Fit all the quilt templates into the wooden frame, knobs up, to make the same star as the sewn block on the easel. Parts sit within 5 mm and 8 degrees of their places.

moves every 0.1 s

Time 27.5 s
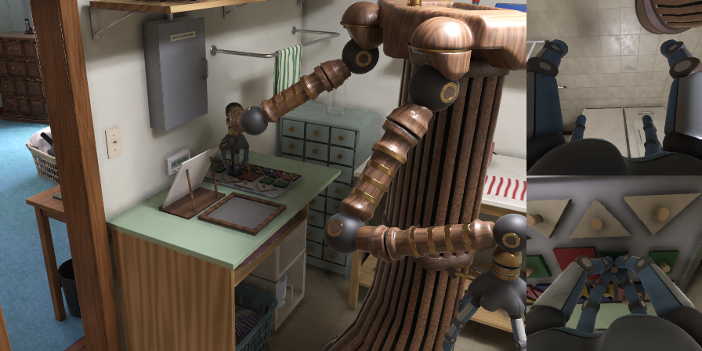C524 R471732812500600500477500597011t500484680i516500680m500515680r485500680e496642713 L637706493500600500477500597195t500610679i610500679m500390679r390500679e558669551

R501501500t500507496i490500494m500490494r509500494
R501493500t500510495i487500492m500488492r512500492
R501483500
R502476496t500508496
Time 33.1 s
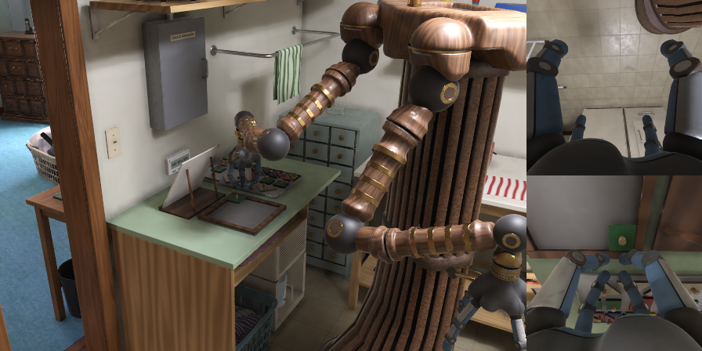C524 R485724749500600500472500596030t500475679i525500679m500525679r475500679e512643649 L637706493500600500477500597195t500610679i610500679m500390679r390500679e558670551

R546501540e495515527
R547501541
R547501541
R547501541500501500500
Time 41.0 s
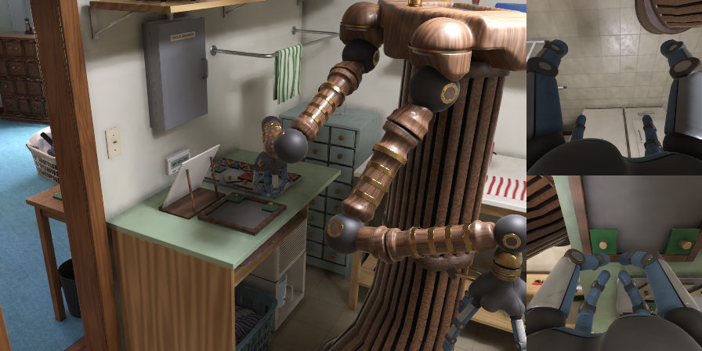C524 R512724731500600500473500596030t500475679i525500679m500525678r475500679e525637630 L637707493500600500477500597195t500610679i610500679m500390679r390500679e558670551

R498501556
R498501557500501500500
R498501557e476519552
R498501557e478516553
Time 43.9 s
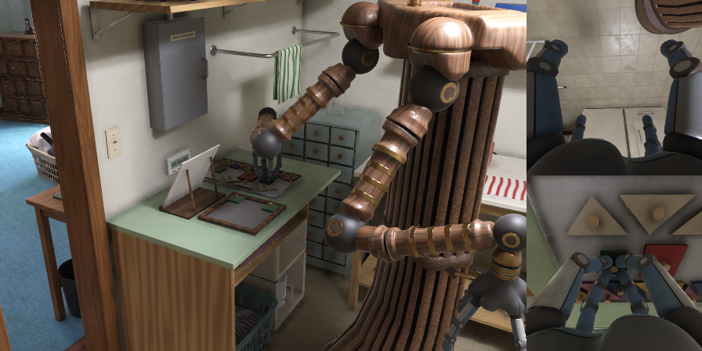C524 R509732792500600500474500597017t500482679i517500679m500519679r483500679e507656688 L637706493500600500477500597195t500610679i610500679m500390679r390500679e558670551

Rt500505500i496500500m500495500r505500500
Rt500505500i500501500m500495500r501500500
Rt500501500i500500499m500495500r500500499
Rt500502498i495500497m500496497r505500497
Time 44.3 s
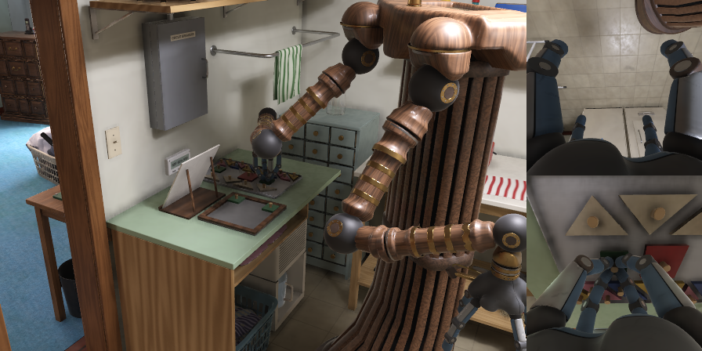C524 R509732792500600500474500597011t500484680i516500679m500515680r484500679e507656688 L637706493500600500477500597195t500610679i610500679m500390679r390500679e558670551

R501500501t500505496i490500495m500492495r511500495
R501493501t500509495i486500493m500489493r514500493
R501484499e494493498
R500477495i488500494e492490494
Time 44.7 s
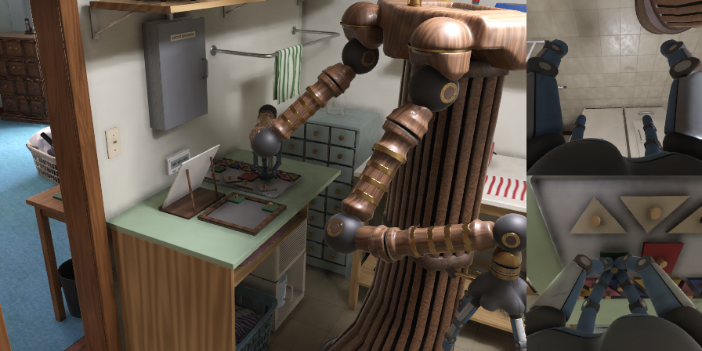C524 R509729791500600500474500597009t500486678i514500678m500514678r486500679e506655688 L637706494500600500477500597195t500610679i610500679m500390679r390500679e558670551

R499474489t500507496
R497483473
R494495458
R492500447e510491447
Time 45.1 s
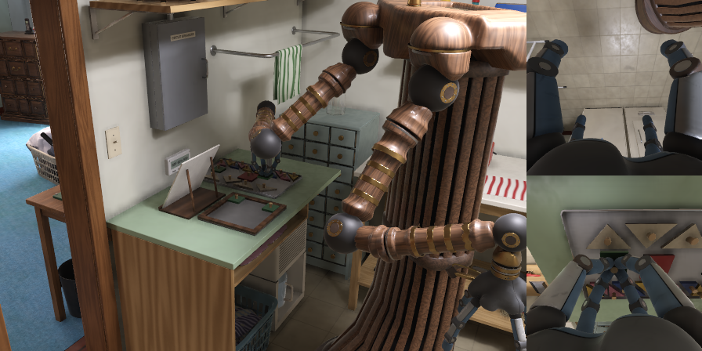C524 R507721777500600500474499597009t500486678i514500678m500514678r486500679e507652676 L637706494500600500477500597195t500610679i610500679m500390679r390500679e558670551

R492501441e513486443
R492501439e517484442
R491501440499499500500e519482444
R491501440e521480446
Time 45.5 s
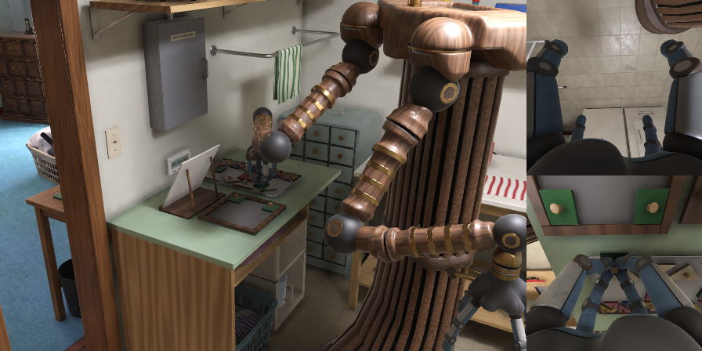C524 R502721751499600501474499596009t500486678i514500678m500514678r486500679e514645651 L637706493500600500477500597195t500610679i610500679m500390679r390500679e558670551

R492501440e524477448
R492501440e526476451
R492501441e528475454
R491501441e530474457
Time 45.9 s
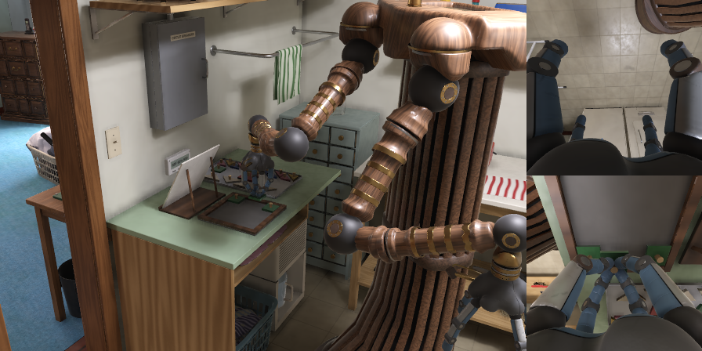C524 R499721727499600500474499596009t500486678i514500678m500514678r486500679e526635628 L637706493500600500477500597195t500610679i610500679m500390679r390500679e558670551

R491501441500499499500i489499494e531472460
R491501441
R491501441
R492502445499500500500
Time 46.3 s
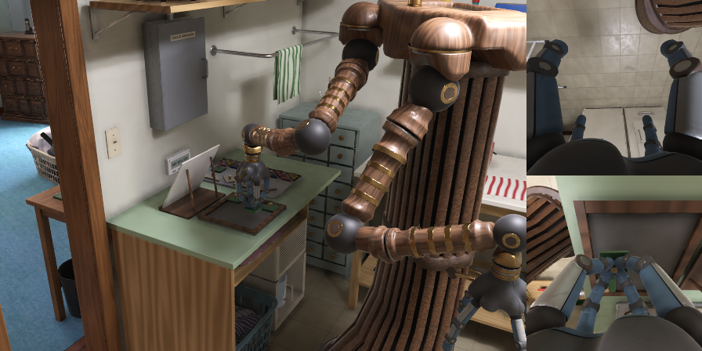C524 R494722698500600501473499596009t500486678i514500678m500514678r486500679e540623612 L637706493500600500477500597195t500610679i610500679m500390679r390500679e558670551

R493503452
R496504469499499500500
R498505484
R500504495
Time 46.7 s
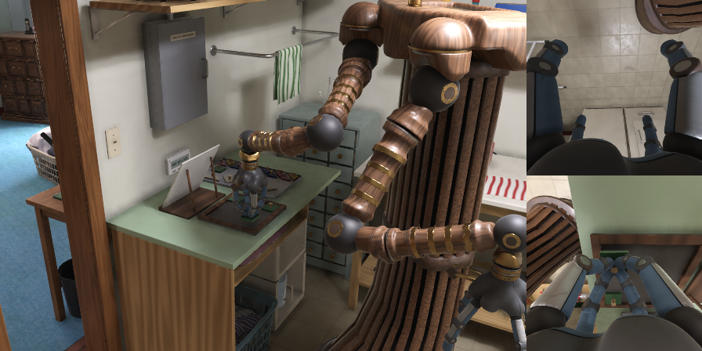C524 R492723685500600500472500596009t500486678i514500678m500514678r486500679e548618606 L637706493500600500477500597195t500610679i610500679m500390679r390500679e558670551

hold
hold
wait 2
R500501502
R500501503
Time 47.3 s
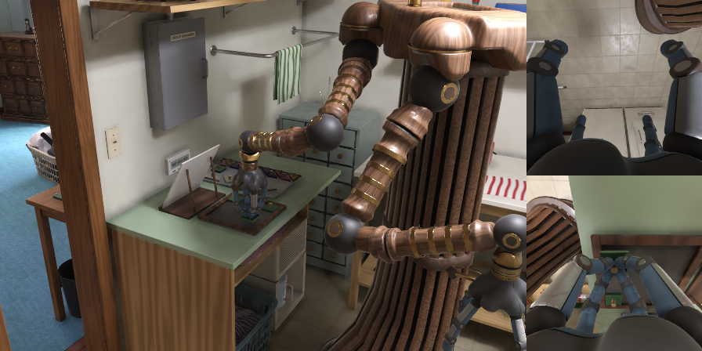C524 R492723685500600500472500596009t500486678i514500678m500514678r486500679e548618606 L637706493500600500477500597195t500610679i610500679m500390679r390500679e558670551

hold
Ri489498495r512499494
hold
hold
R501507500
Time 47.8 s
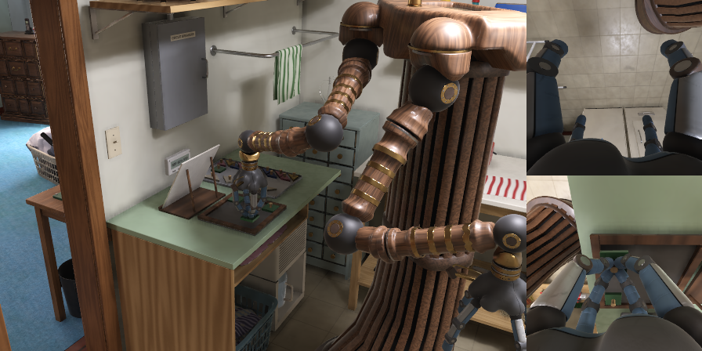C524 R492723686500600500472500596009t500485678i514499679m500514678r486500679e548618606 L637706493500600500477500597195t500610679i610500679m500390679r390500679e558670551

R501513500
R501515500
R501513501500501501500
R501510501
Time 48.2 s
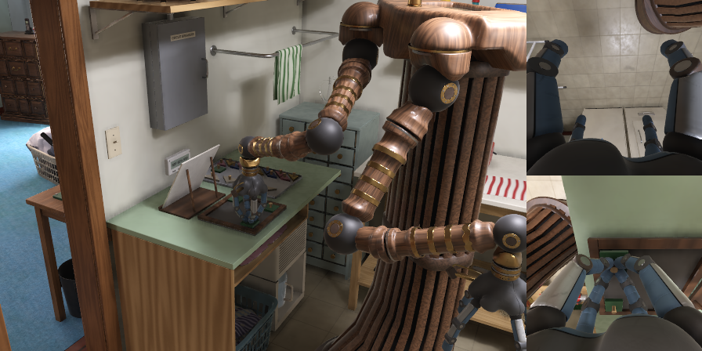C524 R492729685500600500473500596009t500485678i514499679m500514678r486500679e549621607 L637706493500600500477500597195t500610679i610500679m500390679r390500679e558670551

R501508501
R501507500
R501505499
R501503499
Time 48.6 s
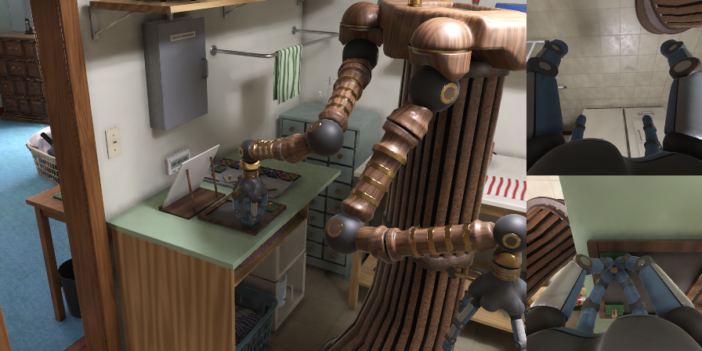C524 R492732685500600500473500596009t500485678i514500679m500514678r486500679e549622607 L637706493500600500477500597195t500610679i610500679m500390679r390500679e558670551

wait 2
Rt500504498i494499497m500494497r506499497
R500500501t500501500i499500500m500499500r501500500
R500499501t500499500i501500500m500501500r499500500
Rt500498500i502500500m500502500r498500500
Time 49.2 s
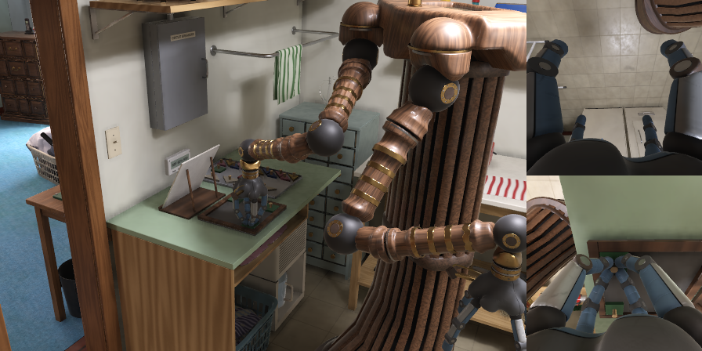C524 R492731685500600500473500596013t500484679i516500680m500516679r485500679e549622607 L637706493500600500477500597195t500610679i610500679m500390679r390500679e558670551

R501500501t500498499i502500499m500502499r498500499
R501500501t500497499i502500499m500503499r497500499
Rt500492500i508500500m500508500r490500500
R501499501r492500500
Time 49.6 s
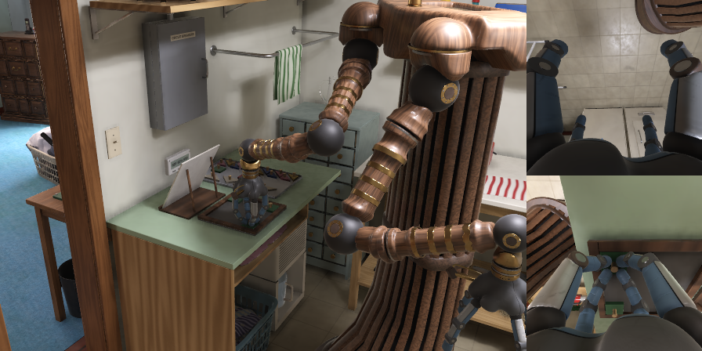C524 R492731685500600500473500596024t500478678i521500679m500521678r479500678e549622607 L637706493500600500477500597195t500610679i610500679m500390679r390500679e558670551

R501495501
R501490502
R500485506500498500500m500501500
R500484513500496500500
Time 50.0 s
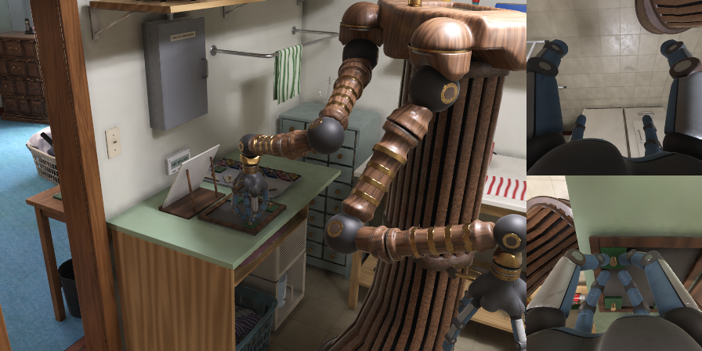C524 R492725686499600500471500596030t500475679i525500679m500524679r475500679e549620606 L637706493500600500477500597195t500610679i610500679m500390679r390500679e558670551

R500490530500492500500e483509511
R498497546500487499500
R497501558500483499500
R496502563500482500500
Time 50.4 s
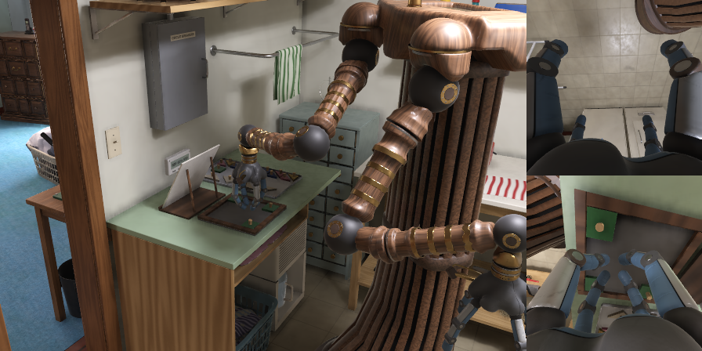C524 R491724706500600500451500587030t500475679i525500679m500525679r475500679e540629615 L637706493500600500477500597195t500610679i610500679m500390679r390500679e558670551

R495501564500481501500
R493501563500481501500
R491501563500481500500e471532550
R490501563500482500500e472528553
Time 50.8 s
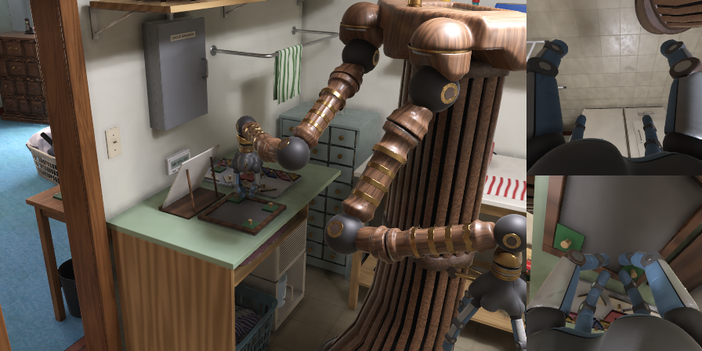C524 R487723734501600500428500570030t500475679i525500679m500525679r475500679e528645635 L637706493500600500477500597195t500610679i610500679m500390679r390500679e558670551

R488501562500482501500e475526555
R487501562500481501500e478524556
R485501562500481501500e479519557
R483501561500482501500e480514557
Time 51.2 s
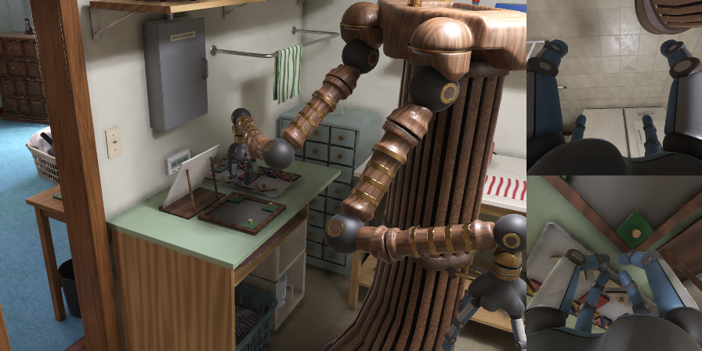C524 R482723758501600499413501550030t500475679i525500679m500525679r475500679e517656661 L637706493500600500477500597195t500610679i610500679m500390679r390500679e558670551

R481501559501482501500e481508556
R480501557501482502500e482503554
R478500556501482502500e482499553
R476500555501482502500e483495553
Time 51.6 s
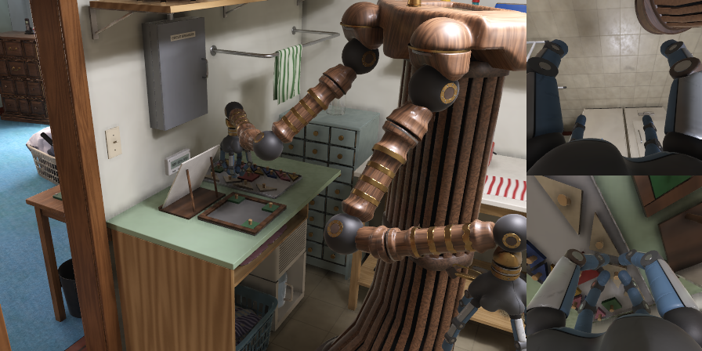C524 R472724786501600499402502520030t500475679i525500679m500525679r475500679e509657686 L637706493500600500477500597195t500610679i610500679m500390679r390500679e558670551

R473500555501482502500e483490554
R471500555501482502500e484485556
R469500555501482502500e486481558
R468499555501482502500e489478560
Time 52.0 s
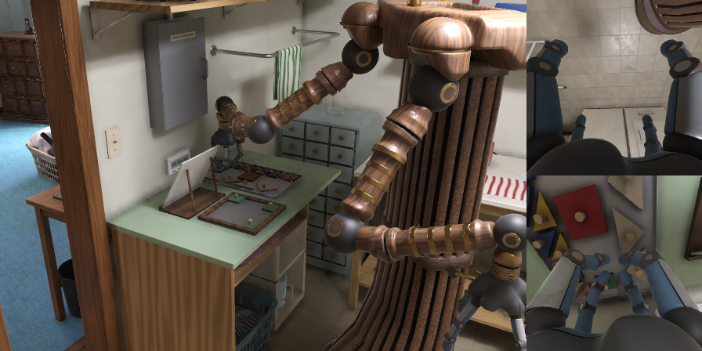C524 R462724807501600498400501496030t500475679i525500679m500525679r475500679e502651713 L637706493500600500477500597195t500610679i610500679m500390679r390500679e558670551

R470501549502483502500e492478555
R474504540502486502500e496480546
R482505525502491502500
R490504511
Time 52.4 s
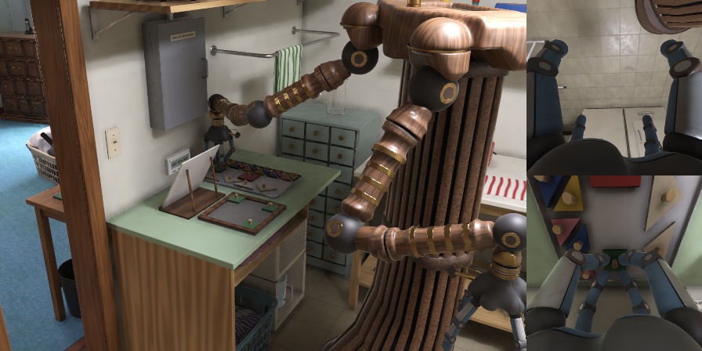C524 R452726825502600499403501475030t500475679i525500679m500525679r475500679e500642735 L637706494500600500477500597195t500610679i610500679m500390679r390500679e558670551

R495502502
R497500500501500502500
hold
hold
hold
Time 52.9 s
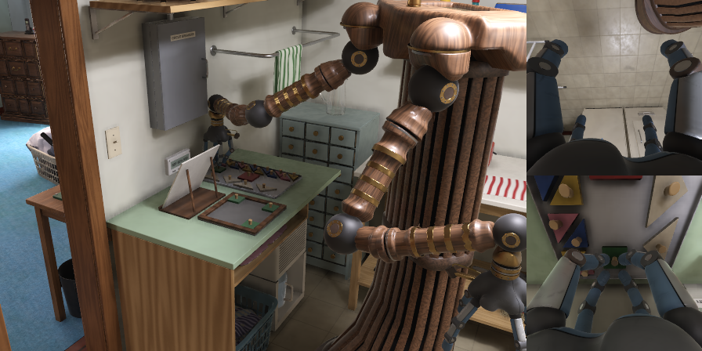C524 R451727826500600500403500474030t500475679i525500679m500525679r475500679e500642735 L637706494500600500477500597195t500610679i610500679m500390679r390500679e558670551

hold
hold
R501500499
R501500498
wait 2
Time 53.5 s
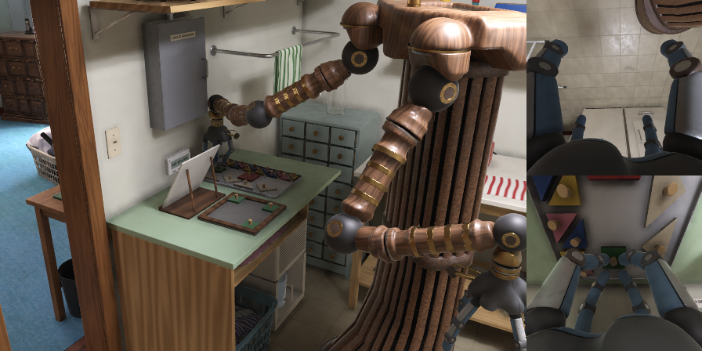C524 R450727825500600500403500474030t500475679i525500679m500525679r475500679e500643735 L637706494500600500477500597195t500610679i610500679m500390679r390500679e558670551

hold
R501507500t500504500i495500499m500496500r503500500
R501514500t500505500m500495500r504500500
R501514499t500505500i495500500m500495500r505500500
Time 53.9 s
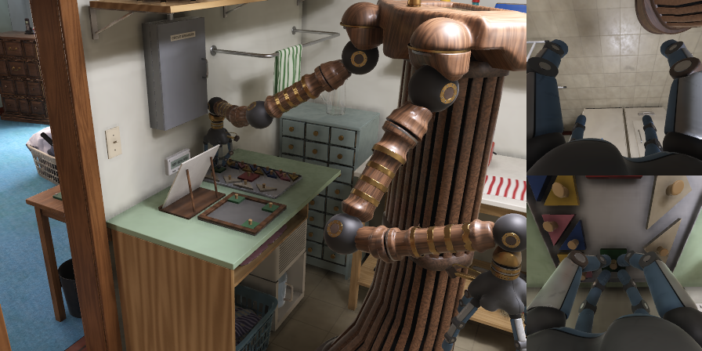C524 R451730825500600500403500474023t500479679i521500678m500521679r478500679e501643736 L637706494500600500477500597195t500610679i610500679m500390679r390500679e558670551

R501510499t500505500i496500500m500495500r505500500
R501505500t500505500i496500500m500495500r505500500
Rt500505500i495500500m500495500r505500500
Rt500505500i495500500m500494500r505500500
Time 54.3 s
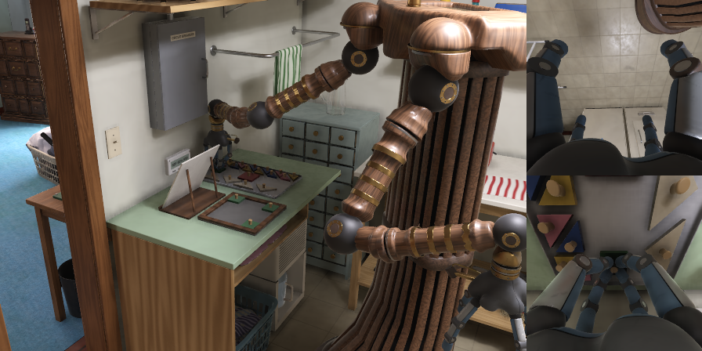C524 R450732825500600500403500474012t500484679i516500679m500516680r483500679e502644736 L637706494500600500477500597195t500610679i610500679m500390679r390500679e558670551

Rt500501500i495500500m500497500r506500500
Rt500501499i498500499m500497499r502500499
R501499499t500505497i494500496m500493495r506500496
R501492499t500508496i490500494m500488493r511500493
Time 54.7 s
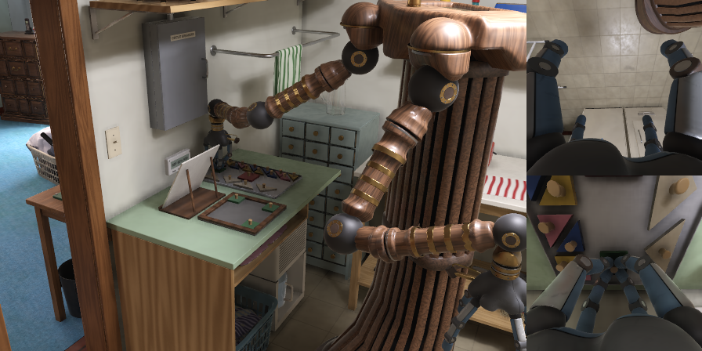C524 R451731825500600500403500474010t500485679i514499679m500515679r484500679e502644736 L637706494500600500477500597195t500610679i610500679m500390679r390500679e558670551

R501484499t500509495i488501493m500487492r513500492
R503476496m500488493r512500493
R508474490e494499481
R516484477i489500494e498509467
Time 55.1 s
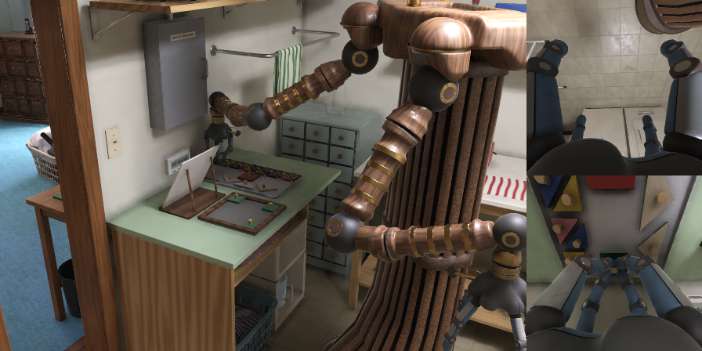C524 R453721822499600500403499475009t500486678i514500678m500515679r485500678e500643730 L637706494500600500477500597195t500610679i610500679m500390679r390500679e558670551

R524495463e505521455
R531501453e513528447
R534501449500499499500e518529445
R534501447e522527447
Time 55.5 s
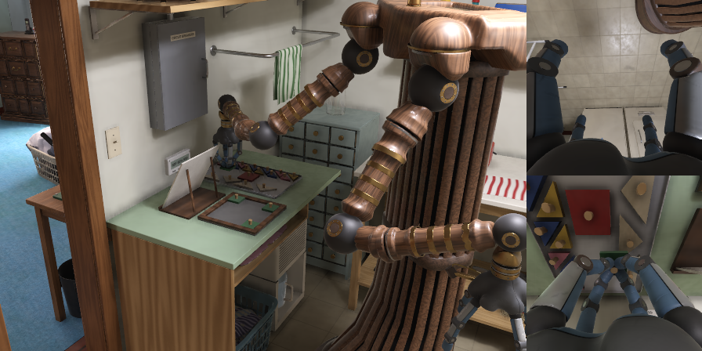C524 R465721801499600501404499474009t500486678i514500678m500514679r485500678e505655708 L637706493500600500477500597195t500610679i610500679m500390679r390500679e558670551

R533502447e526525450
R530502448e528522454
R528502449e528518457
R523502449e528514459
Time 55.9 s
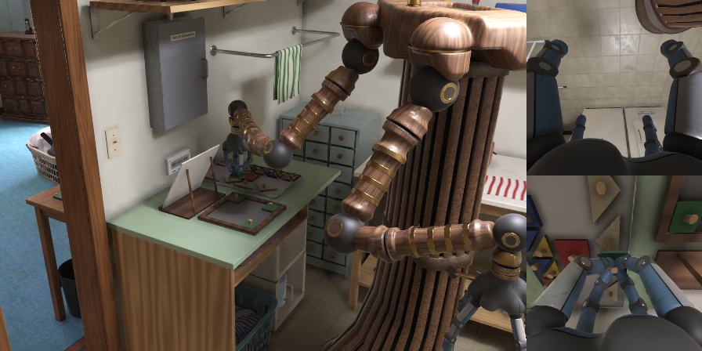C524 R477721778499600502404499474009t500486678i514500678m500514679r485500678e517665686 L637706493500600500477500597195t500610679i610500679m500390679r390500679e558670551

R519501450498499499500e520504456
R514501447e504484446
R508502441e502476441
R500502438e513482446
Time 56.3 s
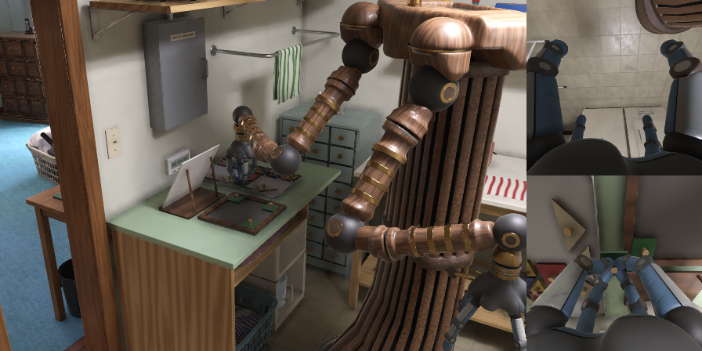C524 R482721754498600501404499473009t500486678i514500678m500514679r485500678e523662662 L637706493500600500477500597195t500610679i610500679m500390679r390500679e558670551

R493502439e519488454
R485501441e517487460
R478501443e513485466
R472501446499499499500e509484471
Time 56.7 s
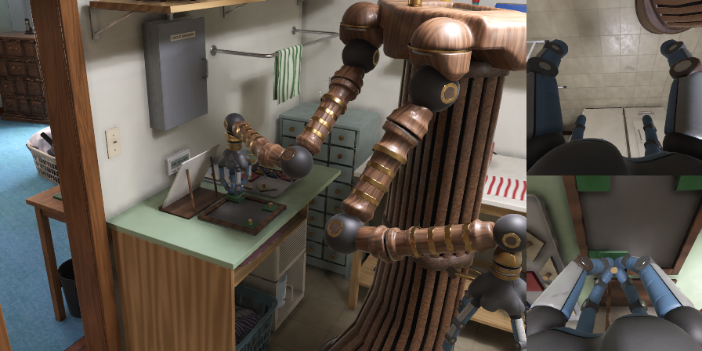C524 R474721729499600500404500473009t500486678i514500678m500514679r485500678e531656644 L637706493500600500477500597195t500610679i610500679m500390679r390500679e558670551

R468501448e505483476
R467502452e502484481
R469503457e500486486
R475503468e499490491
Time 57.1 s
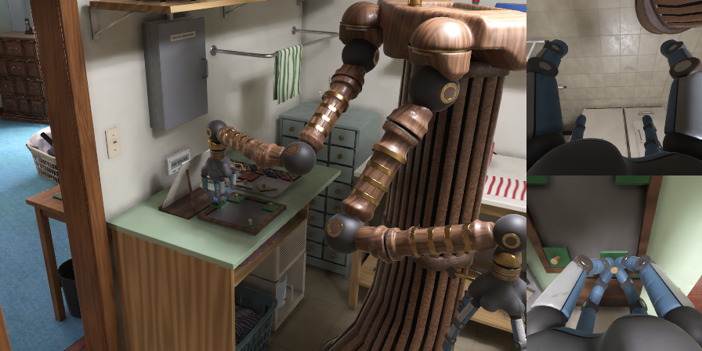C524 R461722710500600500404500472009t500486678i514500678m500514679r485500678e533650635 L637706493500600500477500597195t500610679i610500679m500390679r390500679e558670551

R486504482e499495495
R493504492
hold
R500501500
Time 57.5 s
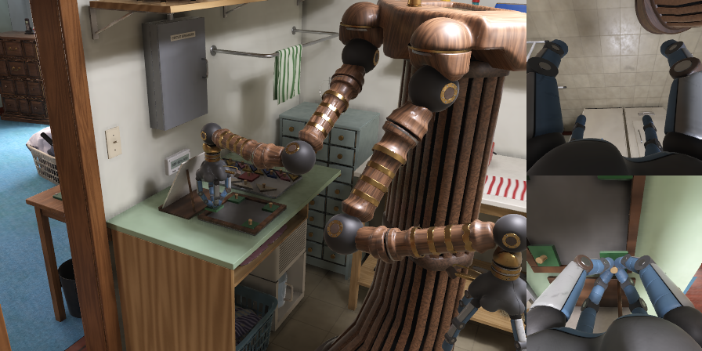C524 R456723705500600500404500472009t500486678i514500678m500514679r485500678e532648634 L637706493500600500477500597195t500610679i610500679m500390679r390500679e558670551

hold
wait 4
R501501502
R501501503
R501501502
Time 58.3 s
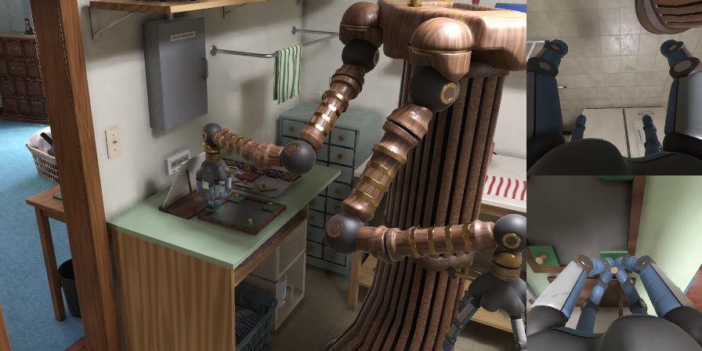C524 R457723705500600500404500472009t500486678i514500678m500514679r485500678e532648634 L637706493500600500477500597195t500610679i610500679m500390679r390500679e558670551

hold
hold
R501507501
R502513501500501500500
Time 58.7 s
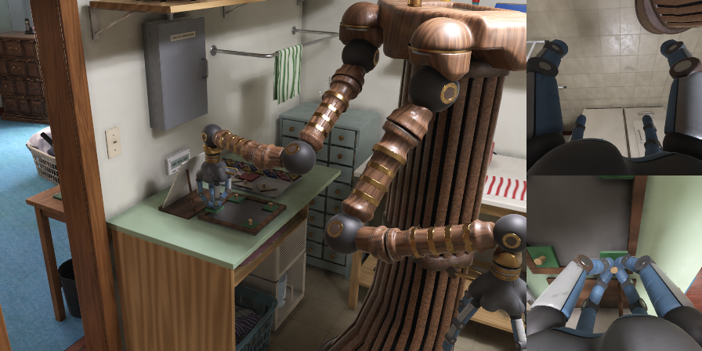C524 R457725705500600500404500472009t500486678i514500678m500514679r485500678e532649635 L637706493500600500477500597195t500610679i610500679m500390679r390500679e558670551

R502515501
R501514501
R501511501
R500508501
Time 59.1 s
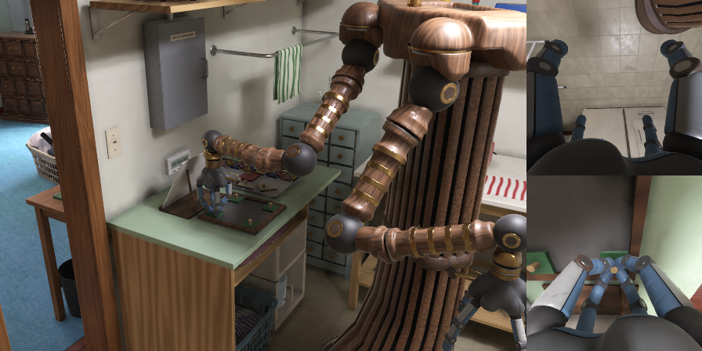C524 R457730705500600500404500473009t500486678i514500678m500514679r485500678e533651636 L637706493500600500477500597195t500610679i610500679m500390679r390500679e558670551

R499506500
R499505500
hold
R500502501
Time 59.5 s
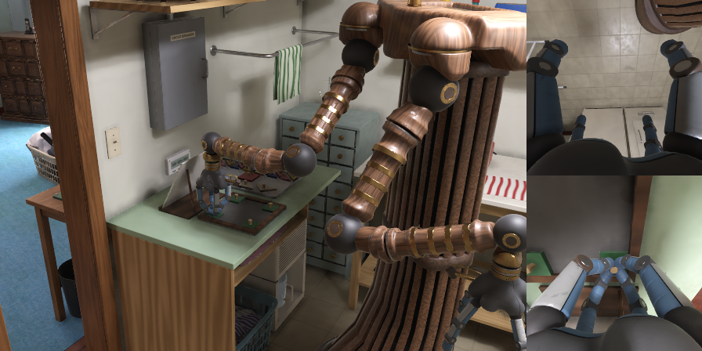C524 R456732705500600500404500473009t500486678i514500678m500514679r485500678e533651636 L637706493500600500477500597195t500610679i610500679m500390679r390500679e558670551

hold
Ri489499494m499489494
Rt500506497i492499496m499492496r509500496
R501500501t500502499i497500499m500497499r503500499
R501499501t500499500i501500500m500501500r499500500
Rt500499500i501500500
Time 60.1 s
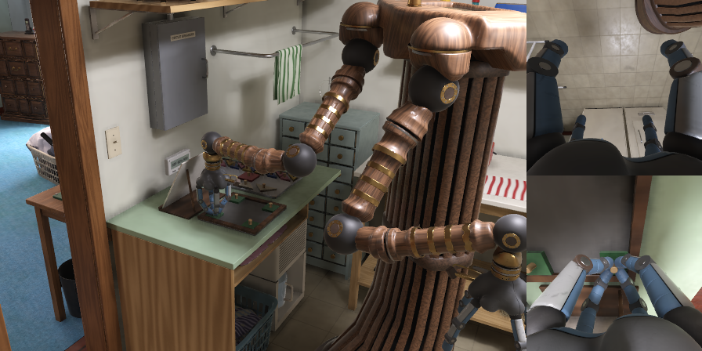C524 R456731705500600500404500473011t500485679i515499679m500516679r484500679e533651636 L637706493500600500477500597195t500610679i610500679m500390679r390500679e558670551

Rt500498499i502500499m500501499r499500499
R501500501t500498499i502500499m500502499r498500499
Rt500494500i506500500m500506500r494500500
R501499500t500492500i508500500m500509500r491500500
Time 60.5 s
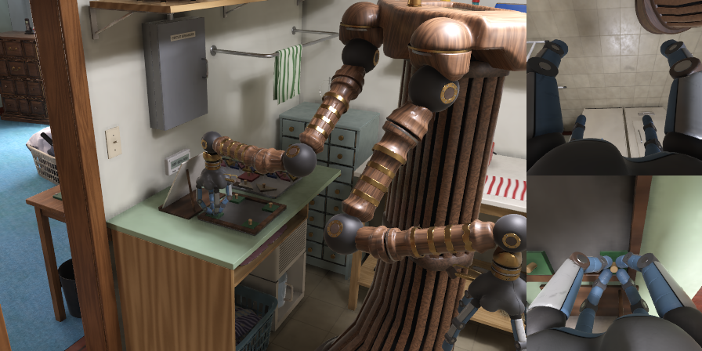C524 R456731705500600500404500473020t500480678i519499678m500520678r480500678e533651636 L637706493500600500477500597195t500610679i610500679m500390679r390500679e558670551

R500499500t500494501i507500501r494500501
R500495501e497495497
R501490502
R503485505
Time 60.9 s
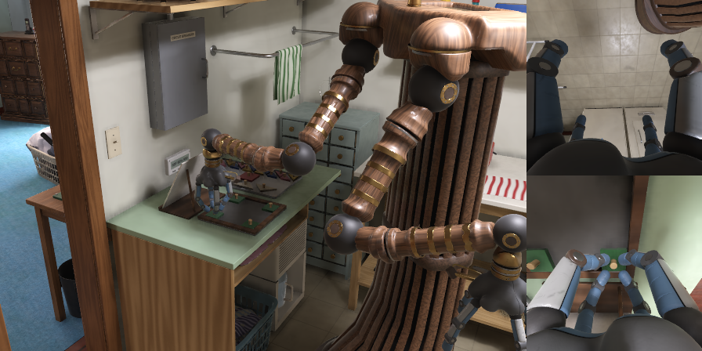C524 R456727705500600500404500473030t500475679i524499679m500525678r475500679e533650635 L637706493500600500477500597195t500610679i610500679m500390679r390500679e558670551

R506484513i501501500
R513489528
R521497543e493508515
R528501552e492511520
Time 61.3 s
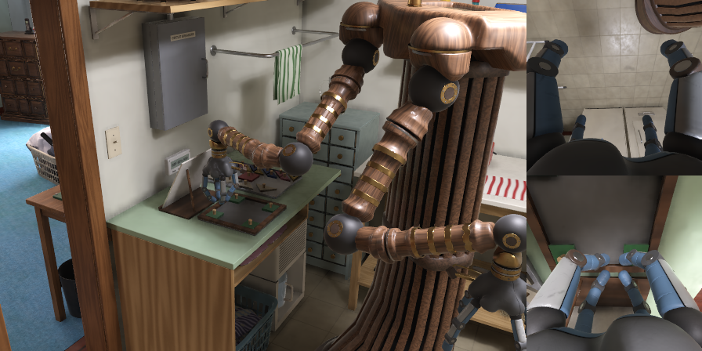C524 R463723719500600500404500473031t500475679i525500679m500526678r475500679e531651639 L637706493500600500477500597195t500610679i610500679m500390679r390500679e558670551

R532501555e492514523
R534501556e492516527
R532501557e491515530
R530501558e489514534
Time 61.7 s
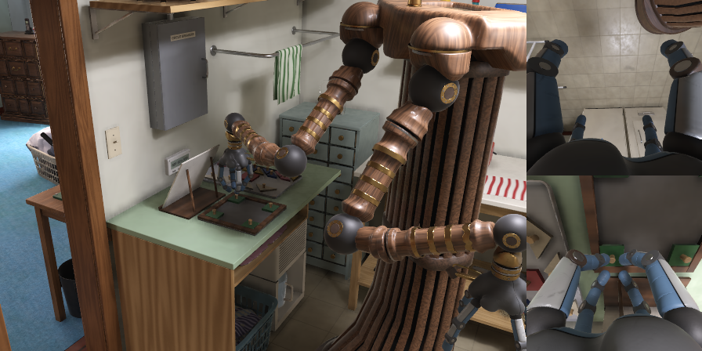C524 R475723740500600500404500473031t500475679i525500679m500526678r475500679e527658650 L637706493500600500477500597195t500610679i610500679m500390679r390500679e558670551

R527501559e487513538
R521501561e484511544
R514502561e482508547
R506505555501501500500e483505544
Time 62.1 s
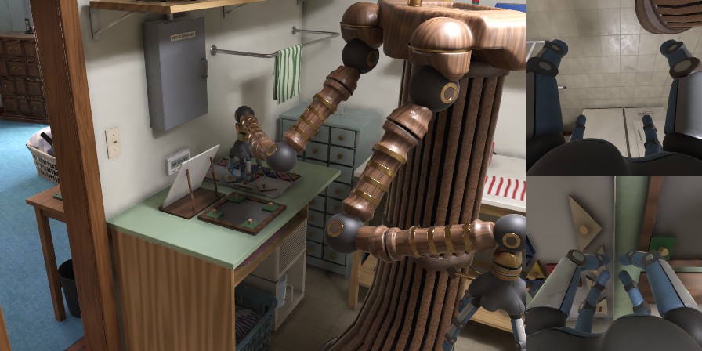C524 R485724769500600499404500473031t500475679i525500679m500525678r475500679e520662670 L637706493500600500477500597195t500610679i610500679m500390679r390500679e558670551

R501506545e486502537
R499507527e492500522
R499507511
R498504502
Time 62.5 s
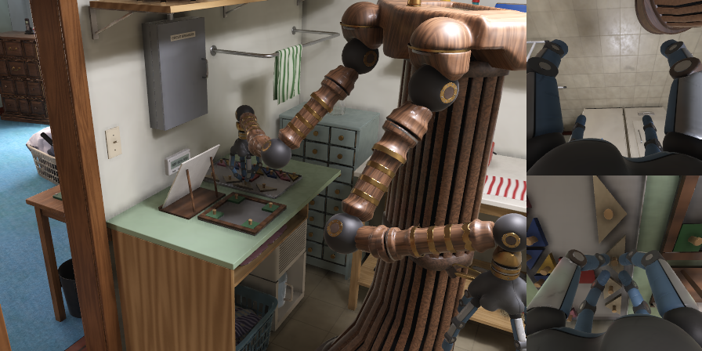C524 R485727780500600500404500474031t500475679i525500679m500525678r475500679e516663681 L637706493500600500477500597195t500610679i610500679m500390679r390500679e558670551

hold
R500501500
hold
hold
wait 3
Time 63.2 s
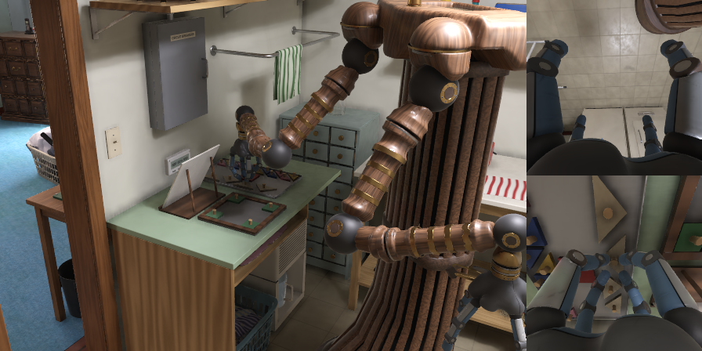C524 R484727779500600500404500474031t500475679i525500679m500525678r475500679e516663681 L637706493500600500477500597195t500610679i610500679m500390679r390500679e558670551

R500500500
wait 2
R501501500
hold
R501502500t500504499i497500500m500498500r504500499
R501508500t500506499i495500500m500496500r506500499
R502515501t500505500r505500500
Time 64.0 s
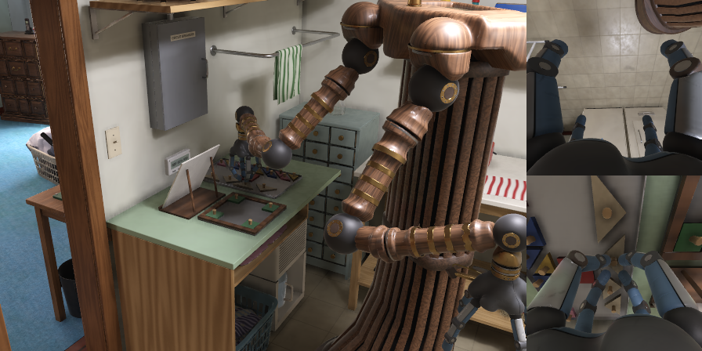C524 R484728779500600500404500474026t500479679i523500679m500524679r478500679e517663681 L637706493500600500477500597195t500610679i610500679m500390679r390500679e558670551

R502514501t500504500i495500500m500496500r504500500
R501510500t500504500i495500500m500496500r505500500
R501506500t500505500i495500500m500496500r505500500
Rt500504500i494500500m500495500r505500500
